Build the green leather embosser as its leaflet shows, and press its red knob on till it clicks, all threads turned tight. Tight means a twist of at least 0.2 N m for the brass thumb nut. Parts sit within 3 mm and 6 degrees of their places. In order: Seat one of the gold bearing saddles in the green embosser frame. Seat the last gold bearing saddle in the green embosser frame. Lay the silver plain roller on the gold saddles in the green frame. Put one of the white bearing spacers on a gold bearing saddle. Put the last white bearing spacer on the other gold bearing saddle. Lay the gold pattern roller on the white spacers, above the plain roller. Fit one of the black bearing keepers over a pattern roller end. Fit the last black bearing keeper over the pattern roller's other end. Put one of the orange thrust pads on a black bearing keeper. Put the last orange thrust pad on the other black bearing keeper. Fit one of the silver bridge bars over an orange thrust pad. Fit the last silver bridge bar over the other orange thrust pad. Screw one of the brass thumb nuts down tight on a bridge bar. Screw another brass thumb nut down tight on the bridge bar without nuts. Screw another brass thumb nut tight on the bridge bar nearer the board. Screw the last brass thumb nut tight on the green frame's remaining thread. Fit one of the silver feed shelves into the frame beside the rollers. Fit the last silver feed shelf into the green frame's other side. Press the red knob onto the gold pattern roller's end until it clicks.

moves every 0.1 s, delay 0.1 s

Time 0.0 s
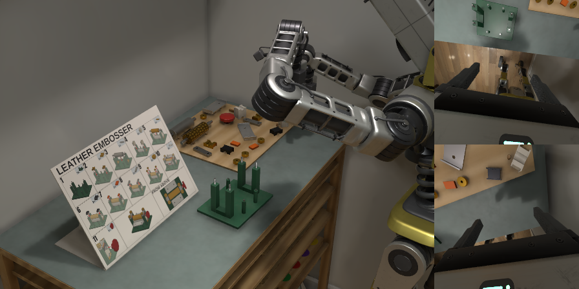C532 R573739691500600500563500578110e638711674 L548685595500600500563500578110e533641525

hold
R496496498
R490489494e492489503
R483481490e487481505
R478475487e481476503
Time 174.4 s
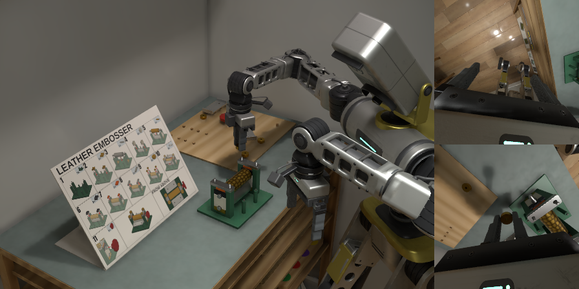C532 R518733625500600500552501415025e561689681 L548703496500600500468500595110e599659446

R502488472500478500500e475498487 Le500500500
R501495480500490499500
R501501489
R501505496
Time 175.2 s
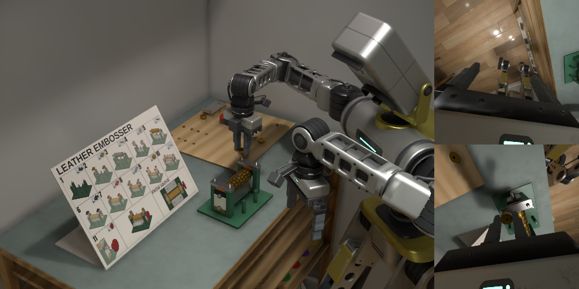C532 R519730614500600500574500432025e553689676 L548703496500600500468500595110e599659446

hold
hold
R500500500500499500500
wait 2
R500503500500499500500
R500506500500497500500
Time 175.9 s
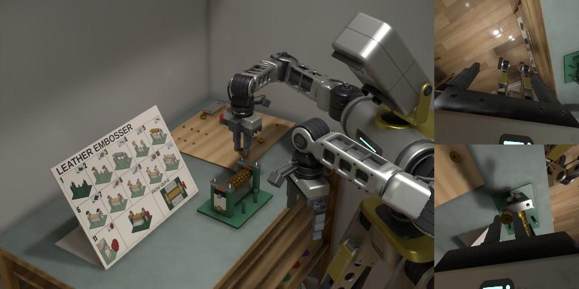C532 R519730614500600500574500433025e553689676 L548703496500600500468500595110e599659446

R500506500
R500505500
R500505500
R500505500
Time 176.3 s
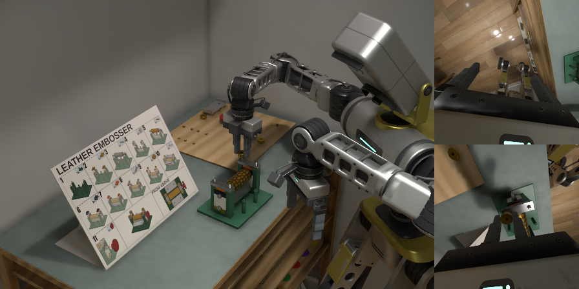C532 R519733614500600500576500435025e553689676 L548703496500600500468500595110e599659446

R500505500
R500504500
hold
hold
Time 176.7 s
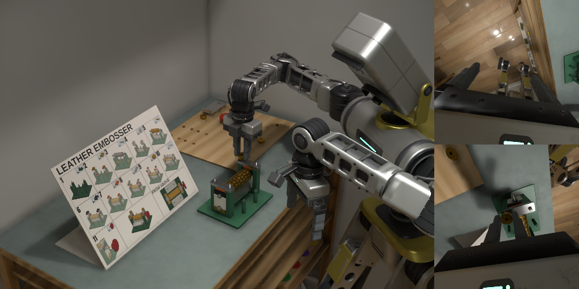C532 R519735614500600500576500435025e553689676 L548703496500600500468500595110e599659446

R500502500500524500500
R500502500500549501500
R500502500500558501500
R500502500500558500500
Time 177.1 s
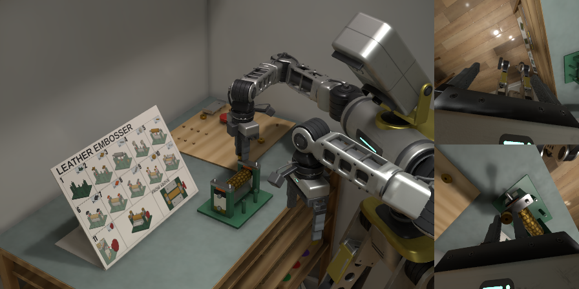C532 R519735614500600500528500404025e554690677 L548703496500600500468500595110e599659446

R500502500500559500500
R500502500500559500500
R500501500500559500500
R500501500500559500500
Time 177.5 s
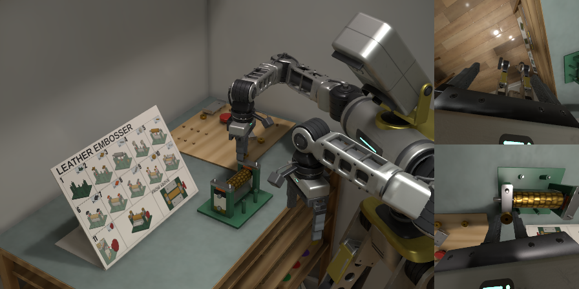C532 R519735614500600500444500417025e553690677 L548703496500600500468500595110e599659446

R500501500500559500500e500497500
R500501500500558500500 Le499502500
R500501500500558500500e499499500
R500501500500558500500
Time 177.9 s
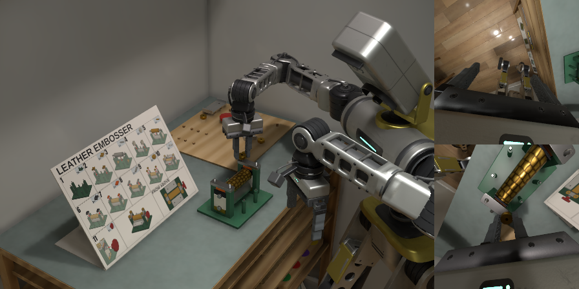C532 R519735614500600500400500491025e553690677 L548703496500600500468500595110e599660446

R500501500500558500500
R500501500500558500500
R500501500500558500500
R500501500500558500500
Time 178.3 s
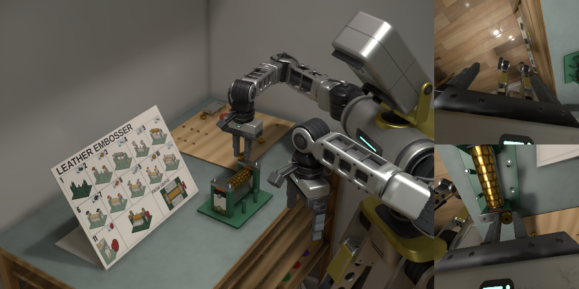C532 R519735614500600500429500571025e553690677 L548703496500600500468500595110e599659446

R500501500500558500500
R500501500500558500500
R500500500500558500500e500497500 Le500500501
R500500500500558500500
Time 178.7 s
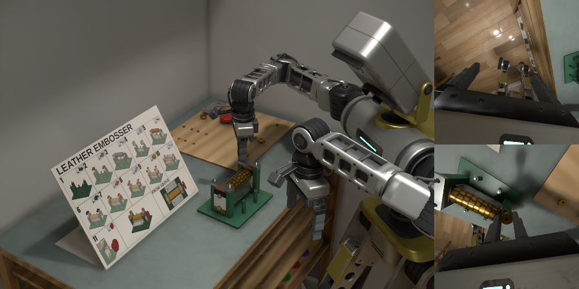C532 R519735614500600500509500600025e553689677 L548703496500600500468500595110e599659446

R500500500500559500500
R500500500500558500500
R500500500500558500500
R500500500500558500500
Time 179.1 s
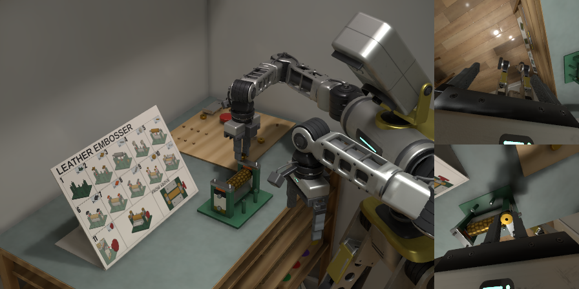C532 R519735614500600500583500556025e554689677 L548703496500600500468500595110e599659446

R500500500500558500500
R500500500500554500500
R500500500500534500500
hold
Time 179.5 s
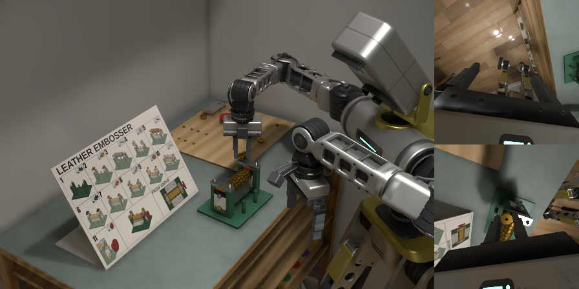C532 R519735614500600500599500487025e554690677 L548703496500600500468500595110e599659446

hold
R500500500500500500500
R500500500500501500510
R500500500500500500509
hold
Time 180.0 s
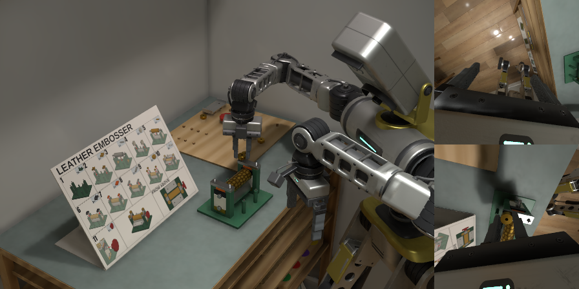C532 R519735614500600500599500485034e554690677 L548703496500600500468500595110e599659446

hold
R500500500500496500500
R500500500500476500500
R500500500500454500500e499497500
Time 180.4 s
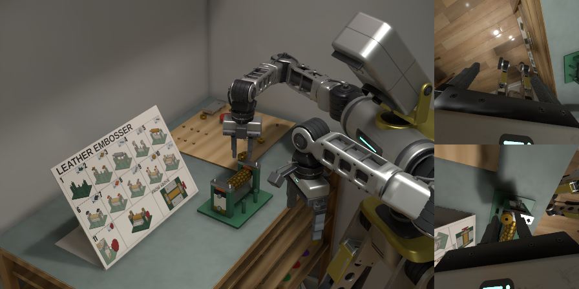C532 R519735614500600500600500493034e554690677 L548703496500600500468500595110e599659446

R500500500500444500500
R500500500500442500500
R500500500500442500500
R500500500500442500500
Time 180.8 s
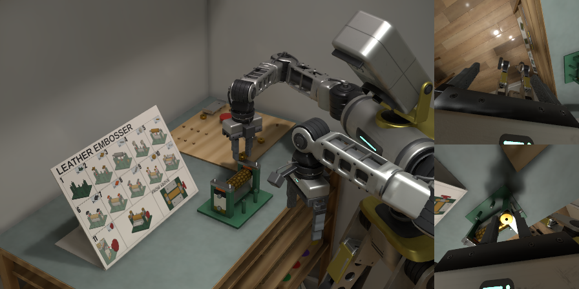C532 R519735614500600500572500569034e554689677 L548703496500600500468500595110e599659446

R500500500500442500500
R500500500500442500500
R500500500500442500500
R500500500500442500500
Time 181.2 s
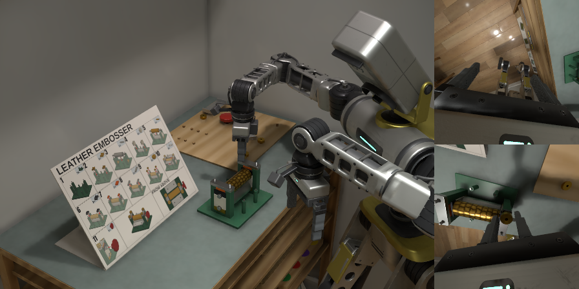C532 R519735614500600500493500600034e554690677 L548703496500600500468500595110e599659446

R500500500500442500500
R500500500500443500500e499497500 Le500500501
R500500500500443500500
R500500500500442500500
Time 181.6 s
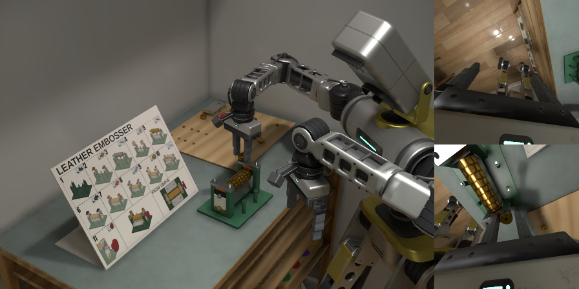C532 R519735614500600500419500559034e554689677 L548703496500600500468500595110e599659446

R500500500500442500500
R500500500500442500500
R500500500500442500500
R500500500500442500500
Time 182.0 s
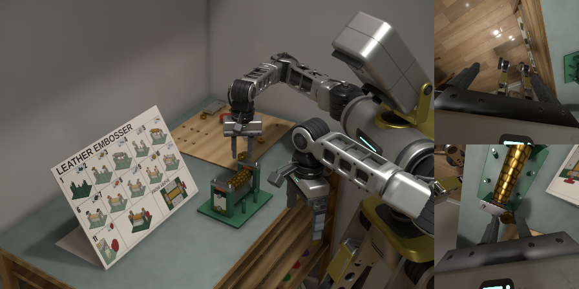C532 R519735614500600500403500475034e554690677 L548703496500600500468500595110e599659446

R500500500500442500500
R500500500500442500500
R500500500500442500500
R500500500500442500500e500497500 Le500500501
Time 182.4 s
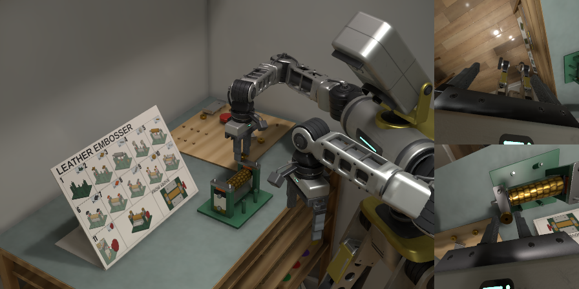C532 R519735614500600500458500409034e553690676 L548703496500600500468500595110e599659446

R500500500500442500500
R499500500500442500500
R500500500500442500500
R500500500499446500500
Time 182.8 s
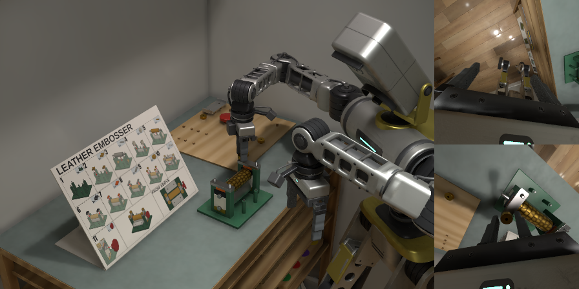C532 R519735614500600501543500410034e553690676 L548703496500600500468500595110e600659446

R500500500500467500500
R500500500500489500466
hold
R500500500500500500500
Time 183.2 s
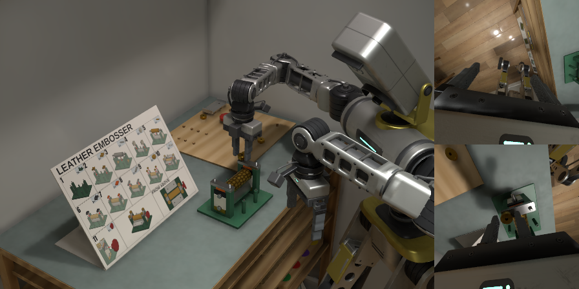C532 R519735614500600500575500434025e553690676 L548703496500600500468500595110e600659446

hold
R500500500500504500500
R500500500500524500500
R500500500500546500500
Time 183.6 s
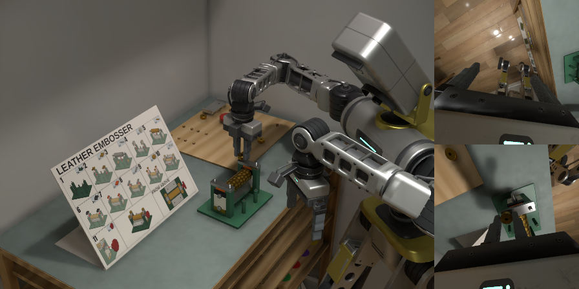C532 R519735614500600500570500429024e553690676 L548703496500600500468500595110e600659446

R500500500500556500500
R500500500500558500500
R500500500500558500500
R500500500500558500500e500497501
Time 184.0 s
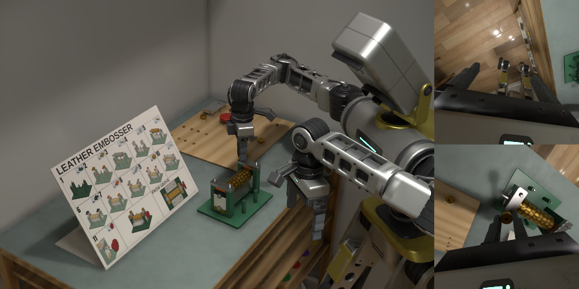C532 R519735614500600500494500400024e553690676 L548703496500600500468500595110e600659446

R500500500500558500500 Le499503499
R500500500500558501500
R500500500500559500500
R500500500500559500500e500497501
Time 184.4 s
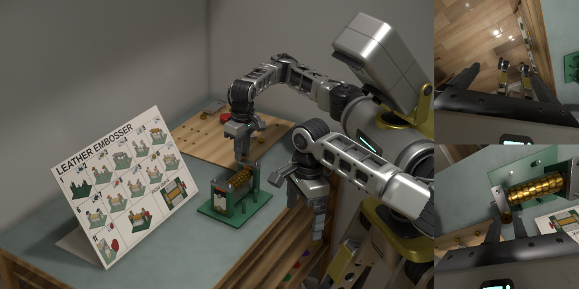C532 R519735614500600500420500441024e554690677 L548703496500600500468500595110e599660446

R500500500500558500500
R500500500500558500500
R500500500500558500500
R500500500500558500500
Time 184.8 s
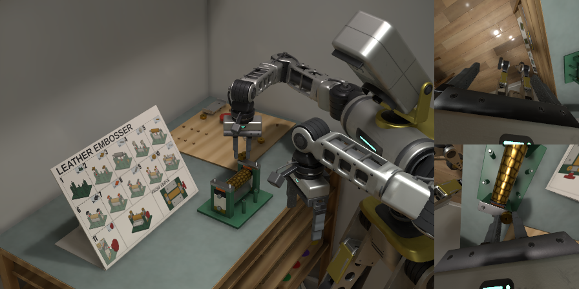C532 R519735614500600500403500525024e554689677 L548703496500600500468500595110e599659446

R500500500500558500500
R500500500500558500500
R500500500500558500500
R499500500500558500500
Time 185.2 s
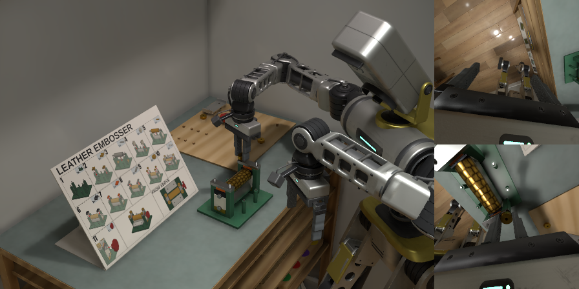C532 R519735614500600500457500590024e554690677 L548703496500600500468500595110e599659446

R499500500500558500500e499497500 Le500500501
R499500500500558500500
R499500500500558500500
R500500500500558500500
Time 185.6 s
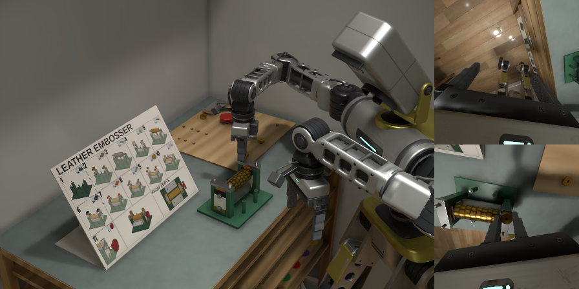C532 R519735614500600500542500591024e554689677 L548703496500600500468500595110e599659446

R500501500500558500500
R500501500501558500500
R500501500500558500500
R500501500500554500500
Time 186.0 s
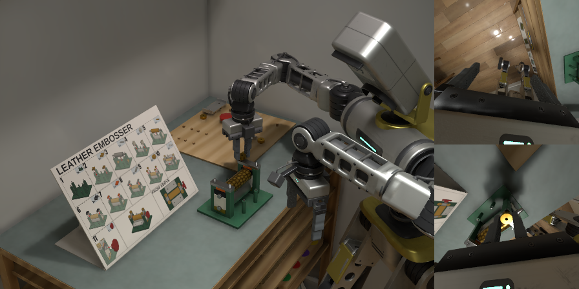C532 R519735614500600500597500526024e553690677 L548703496500600500468500595110e599659446

R500501500500534500500
R500500500500512500500
hold
hold
